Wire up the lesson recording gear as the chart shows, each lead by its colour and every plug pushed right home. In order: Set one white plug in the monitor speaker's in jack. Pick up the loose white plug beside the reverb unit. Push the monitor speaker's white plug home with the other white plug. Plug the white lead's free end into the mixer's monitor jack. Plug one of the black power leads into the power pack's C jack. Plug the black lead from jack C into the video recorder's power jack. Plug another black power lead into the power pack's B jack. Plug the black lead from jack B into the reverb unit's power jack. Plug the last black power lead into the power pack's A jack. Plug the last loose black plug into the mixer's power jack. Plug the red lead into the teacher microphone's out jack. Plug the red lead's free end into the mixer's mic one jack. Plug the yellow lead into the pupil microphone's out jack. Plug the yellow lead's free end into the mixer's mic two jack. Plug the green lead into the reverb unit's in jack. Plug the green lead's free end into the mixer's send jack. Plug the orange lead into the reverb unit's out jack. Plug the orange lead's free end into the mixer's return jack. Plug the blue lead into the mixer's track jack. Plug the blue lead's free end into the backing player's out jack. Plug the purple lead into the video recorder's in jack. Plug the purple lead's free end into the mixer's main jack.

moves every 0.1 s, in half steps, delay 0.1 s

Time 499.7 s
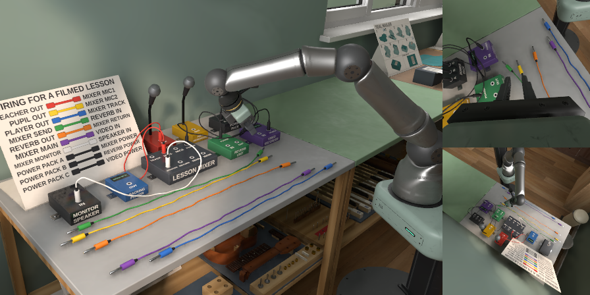C526 R529642574550577540545516412024e586574534

R510550503497480472500
R506552502497482476500
R504552502497488484500
R502546500499494490500
R500536500
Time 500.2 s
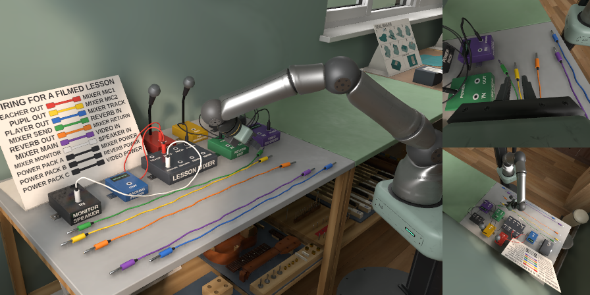C526 R532657575559565548562501422024e578584533

R500524500
hold
R500504500
hold
R500500500
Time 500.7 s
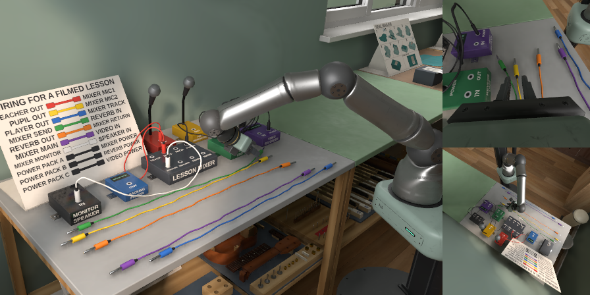C526 R532662575560564548563500422024e577585533

hold
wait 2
R510502507500498500500e504494492
R519506515500496500500
R527510523500494500500
R533514528500492500500
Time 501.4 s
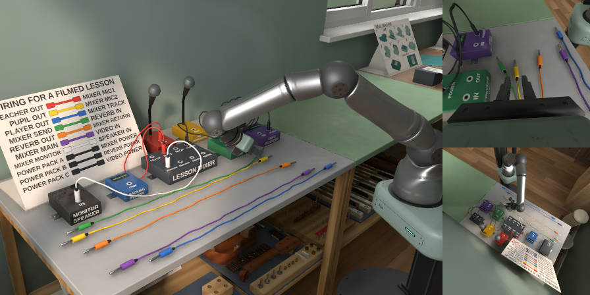C526 R535663577559564549564500423024e579583532

R529520524
R521524517
R511526513
R506522506
R502518502
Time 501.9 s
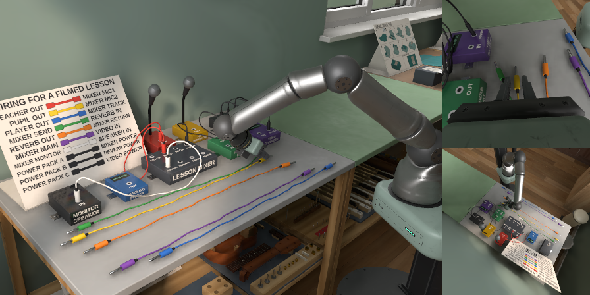C526 R540669582557564551566500425024e580582533

R502512500
hold
R500502500
R500502500500500500477
hold
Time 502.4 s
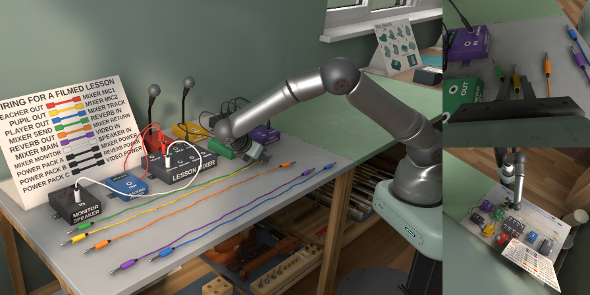C526 R541671582557564551566500425024e579582533

hold
hold
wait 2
R502494502
R506484506
R513472513500500504500
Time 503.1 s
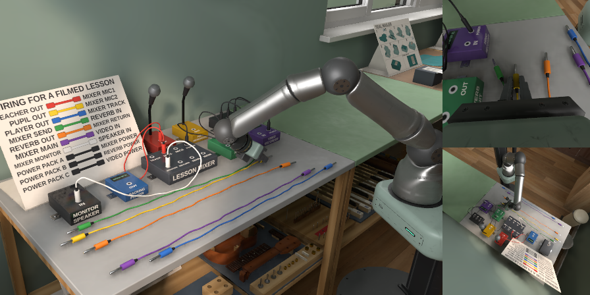C526 R541670583557564551566500425012e580581533

R521466519498502506500
R535468528497506512500
R544476536497510516500
R550480541497512520500
R552482541497512522500
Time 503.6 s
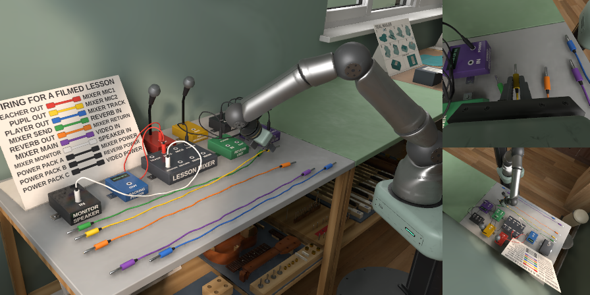C526 R550662590553571547562505422012e591569538

R554482541497512522500
R552482543497512522500
R550482543497510520500
R546484538497510518500
R535488528497508514500
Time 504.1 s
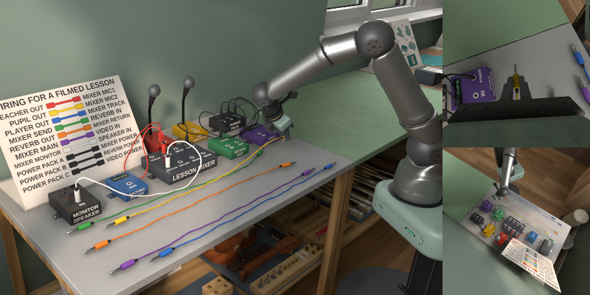C526 R564657602542582539551514415012e606557544

R521492517497506510500
R510496509
hold
hold
hold
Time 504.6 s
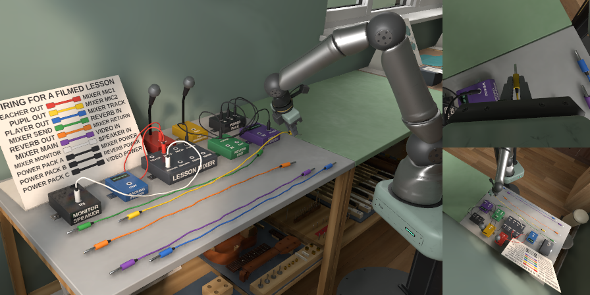C526 R568656605538585536547516413012e610555545

R500484500500500502500
R498466500500502506500
R494440500497506512500
R486418501497510518500
R476408505497514526500
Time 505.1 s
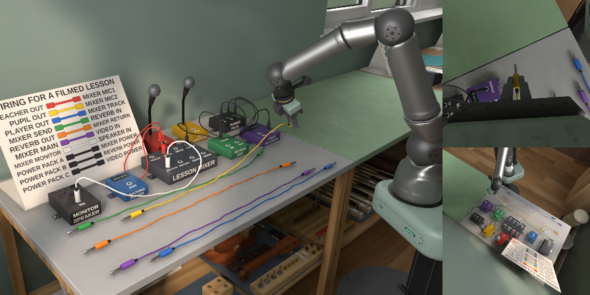C526 R566643605532589534542519411012e618550546

R460412508494516530500
R439424513494516530500
R421436518494516530500
R409454521494516532500
R401468525496516532500
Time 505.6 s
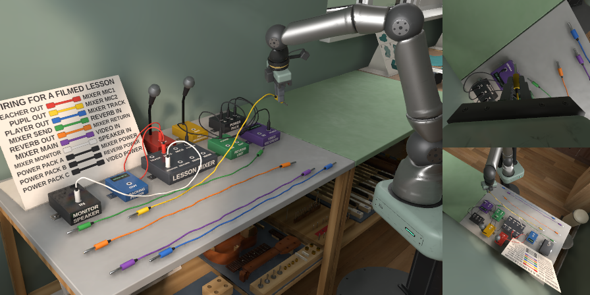C526 R548624609509596525521523405012e619550549

R394482527496518532500
R392492526494516532500
R392496526494516534500
R390500526496516534500
R390502526496516532500
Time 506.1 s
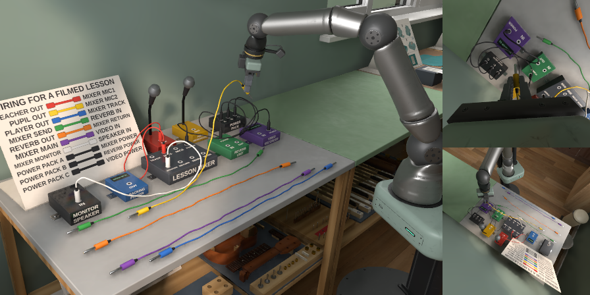C526 R519621616484597521499521402012e604559555

R390500528496516532500
R390502528494518534500
R392508526494518534500
R400522527496516534500
R411540521496516534500
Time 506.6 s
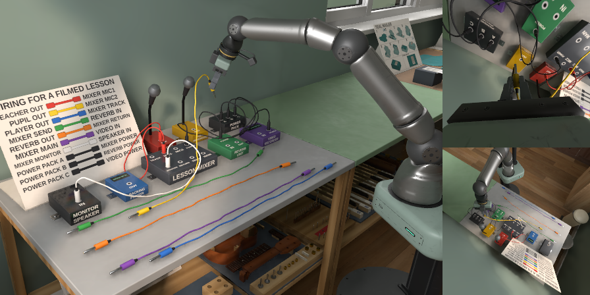C526 R490622623460589521478512403012e590572563

R435564517496516534500
R457584512496516532500
R478592505497514526500
R492592502497510520500
R500570498497506512500e496506502
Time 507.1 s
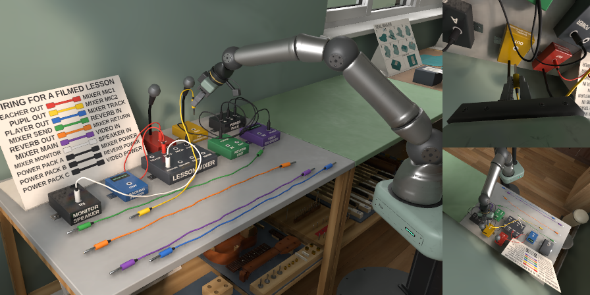C526 R479644626441577524464501407012e588575565

R502546500
R500524498
hold
hold
hold
hold
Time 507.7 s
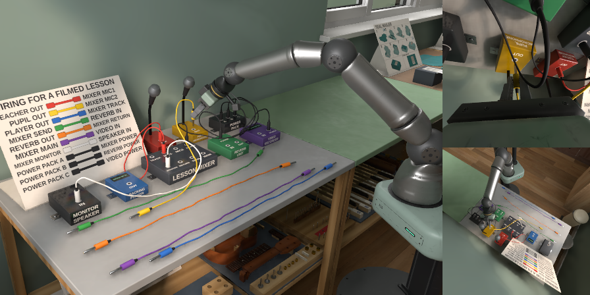C526 R479650625440576524463500407012e587576565

R502502500
R502508502
R500512502
R500512500
R500510498
R500510500
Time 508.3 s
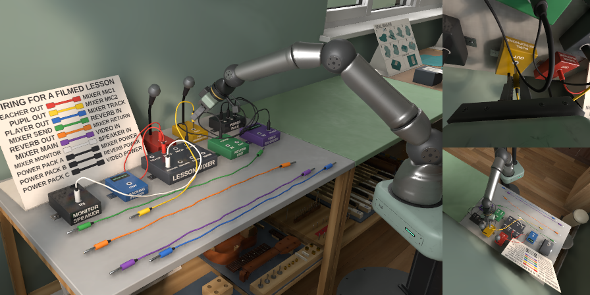C526 R479652626440576524463500407012e586577566

R500512500
R500512500
R500514500
R502512502
R500512502
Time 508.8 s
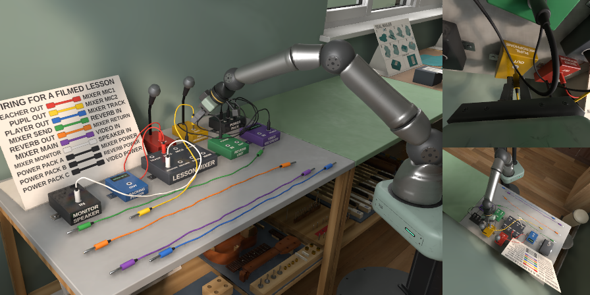C526 R479655625440576524463499407012e586578567

R500514502
R500516502
R500520502
R502516502
R500520502
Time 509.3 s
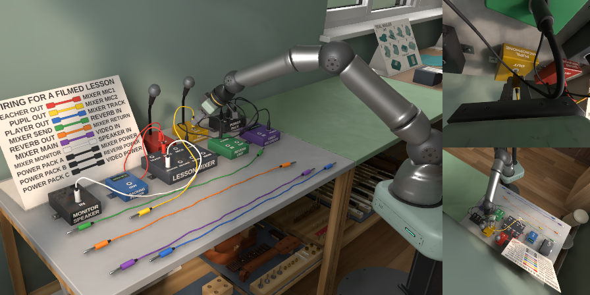C526 R479657625439576524463499407012e586578567

R500524502
R500526502
R500530502
R500526502
R500524502
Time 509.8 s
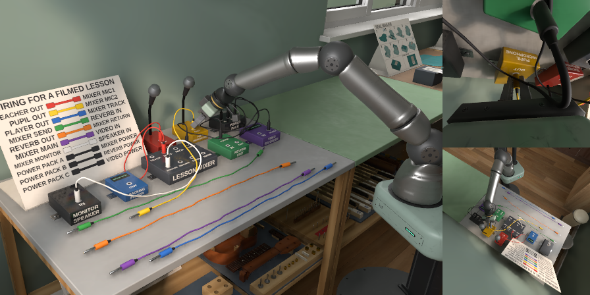C526 R479660625439576524463500407012e585579568

R500526502
R500530502
R500534502500500498500
R500536502
R498504502500500498500
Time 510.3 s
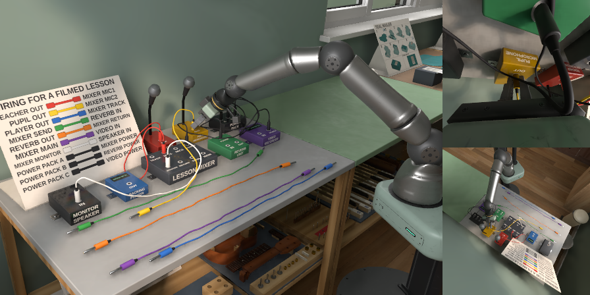C526 R479660625438574525463500407012e586579569

R500504502498500496500
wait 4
R500500500500500500500
hold
hold
hold
R500500500500500500512
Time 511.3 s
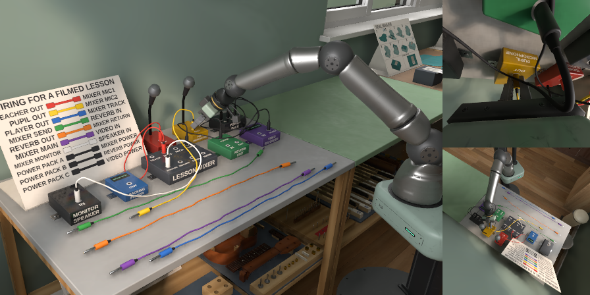C526 R479660625438575524463499407012e586579569

hold
hold
R504496498500500498500
R512490497
R518476493500502498500
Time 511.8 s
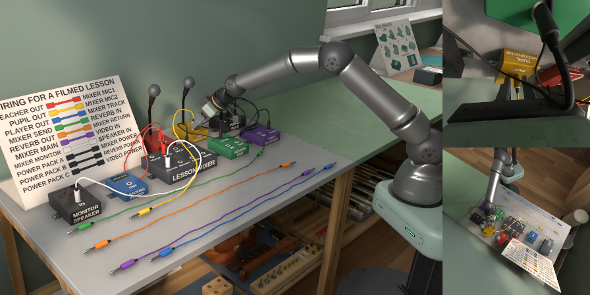C526 R480659625439576524463499407024e586578568

R527460489
R527452489
R522456493
R510472495
hold
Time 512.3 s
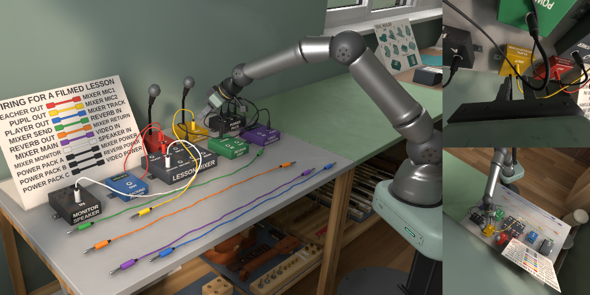C526 R486649623440576524462500407024e592570564

hold
R500500500
hold
R500498500
R500488500
R500474498496502500500
R500456496490508497500
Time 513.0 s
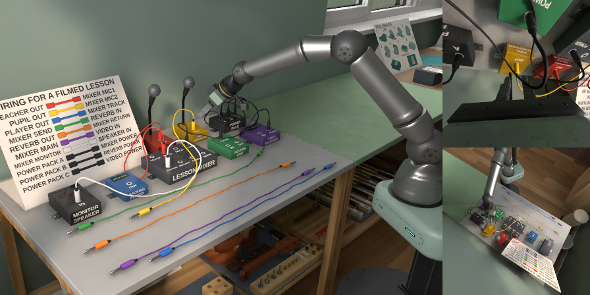C526 R486646623440576524462499408024e593569563

R500444492486512497500
R497440480480516497500
R496446468474520495500
R489458451474522495500
R487472439474524495500
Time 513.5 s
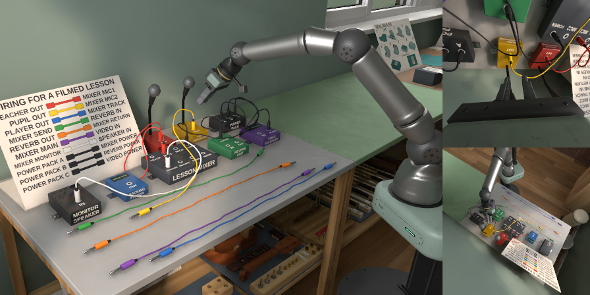C526 R485632617446582518448485416024e592569558

R486488431472524495500
R484498427472522495500
R482500425472522495500
R482500423472522495500
R484502425472522495500
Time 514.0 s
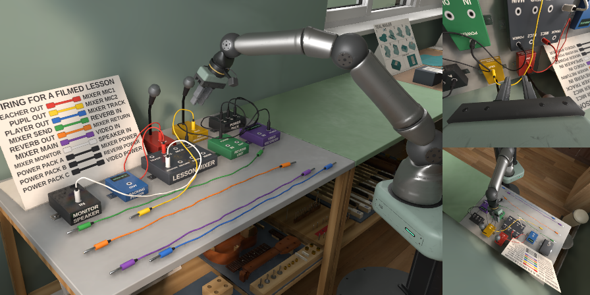C526 R481629597453588507430468436024e589571551

R484502425472522495500
R484500427474522495500
R482500425474522495500
R482502425472522495500
R482500425472522497500
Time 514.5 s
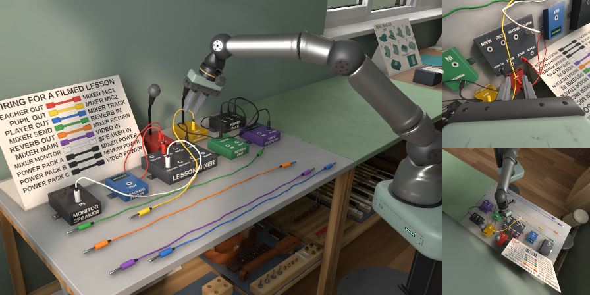C526 R477630576459591494417459462024e585575547

R484500425472522497500
R482500423472522495500
R482500423472522495500
R482498425472524495500
R484498427472524495500
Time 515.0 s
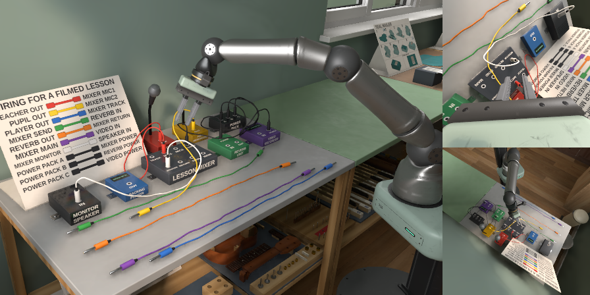C526 R472629555460589479410458492024e582578543

R482500425472522497500
R480498425474522497500
R480500425474522495500
R482502425472522495500
R482504427472522497500e495510476
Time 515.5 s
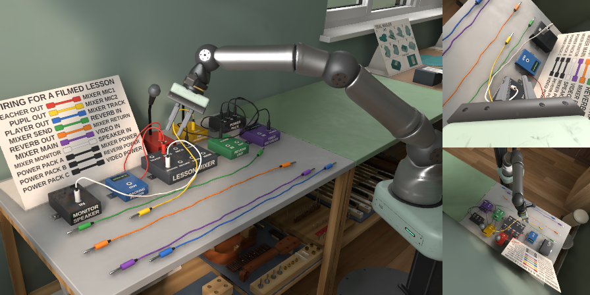C526 R467629534459584466409465523024e580580538

R482512429472522497500e495510474
R482520429472522495500
R483530439472522495500
R485542445474524495500
R488552455474524497500
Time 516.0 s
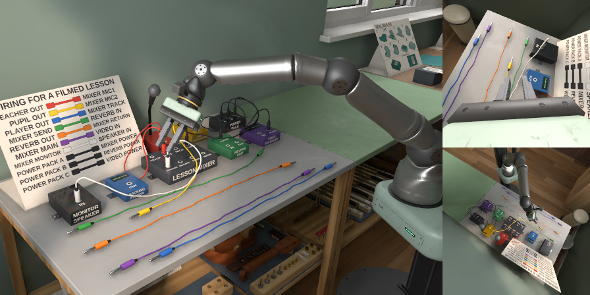C526 R462635516454576454416479549024e579583532

R490558463472522497500
R493566478472522495500
R495568488476520497500
R498566492482514497500
R498562498488510497500
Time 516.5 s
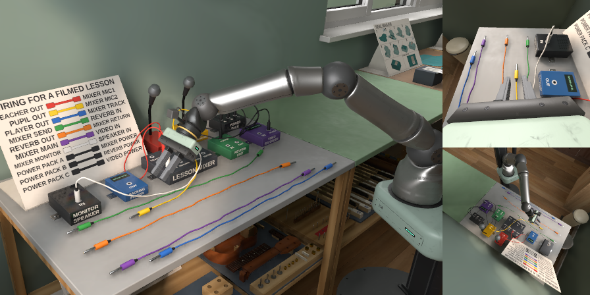C526 R460652508447566447427497569024e577586532

R498546500
R500528500
R502514500500500500500
hold
hold
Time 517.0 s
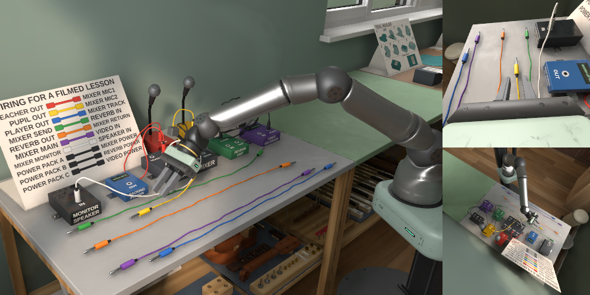C526 R460661508446564446430500571024e576589533

hold
hold
R490502491
R481506483500502500500
R471512472
R466514468500502500500
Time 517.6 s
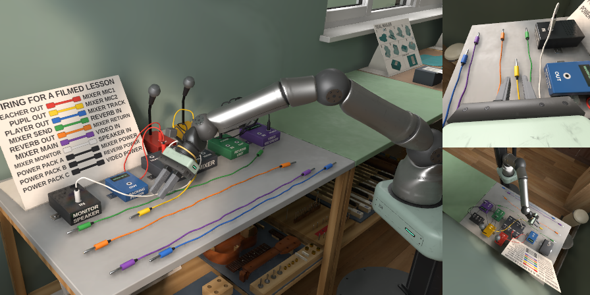C526 R458662506445564446430500572024e573593531

R469522472
R477526479
R487526487
R494524494
R496516498
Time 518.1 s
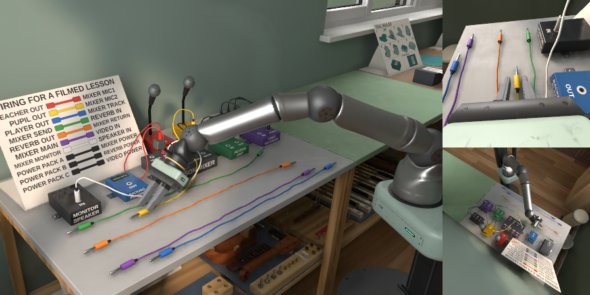C526 R451668499445565447431500572024e569602529

R498514500
hold
R500502500
hold
R500502500500500500476
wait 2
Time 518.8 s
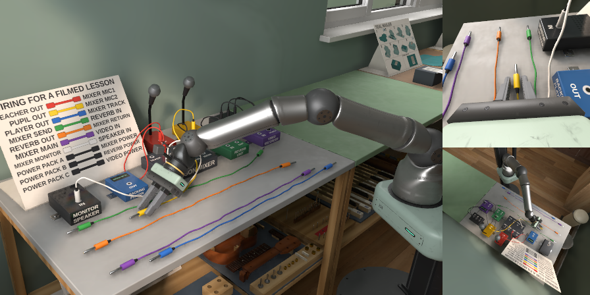C526 R451671499445564447431500572024e569603530

hold
hold
hold
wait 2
R500490500502500500500
R500474500504498500500
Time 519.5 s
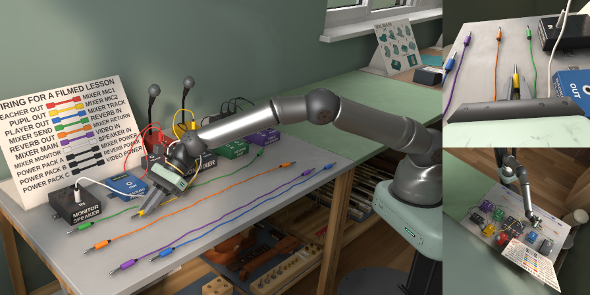C526 R451670499445565447431500572013e569603529

R502448500510494499500
R502432502518490495500
R504422504524486493500
R506420506530484494500
R513418511532482494500
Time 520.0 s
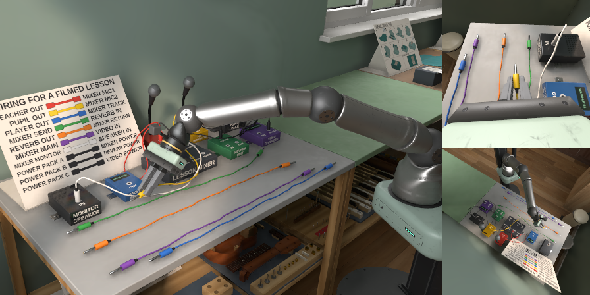C526 R452651500453576455423490563013e570601527

R523420519532482494500
R536424534530482492500
R546426540530482492500
R547434553532480492500
R547442563532480492500
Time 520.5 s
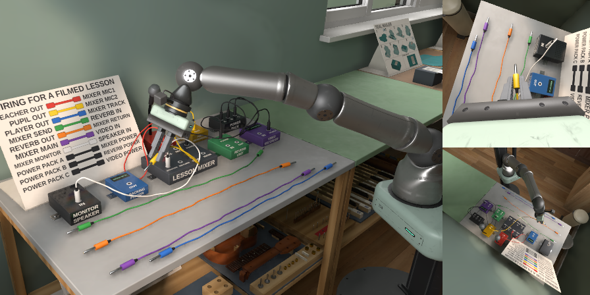C526 R462631510464590473413478544013e571599530

R542454574532482492500
R540462580532482494500
R532476586530480492500
R525482587530480492500
R517494589532482492500
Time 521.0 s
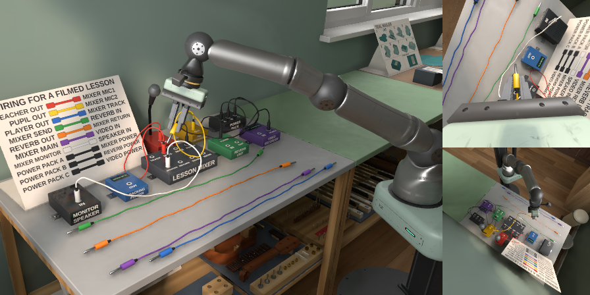C526 R471621532473596496405475520013e572594535

R515494587532482494500
R509500589532482494500
R507500591532482494500
R503500588532482492500
R501500590532482492500
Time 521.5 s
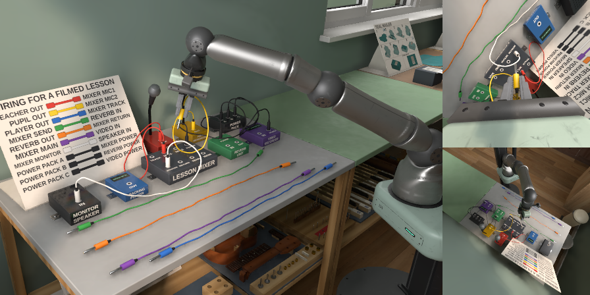C526 R473620557478595522403478495013e572595539

R495508588532482494500
R490514584532482494500
R480534575532482494500
R473550563532482494500e489526479
R472564539532482494500e492528458
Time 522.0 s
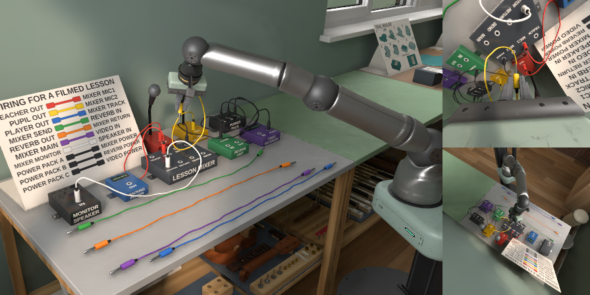C526 R470627578478586546404489473013e569599539

R475576523532482494500e495522446
R485578509526486495500e501516442
R494574504516490497500e503514448
R498556500508494498500e504510466
R500536498504498500500
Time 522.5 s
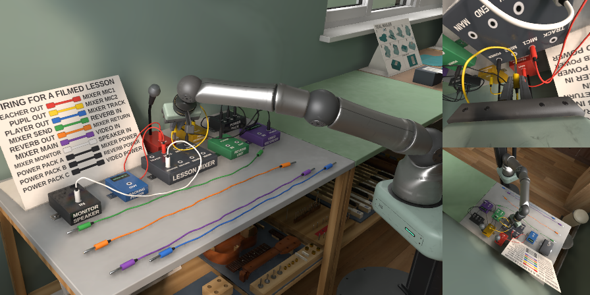C526 R466647582475576559408500461013e569604527

R500520498
hold
hold
hold
hold
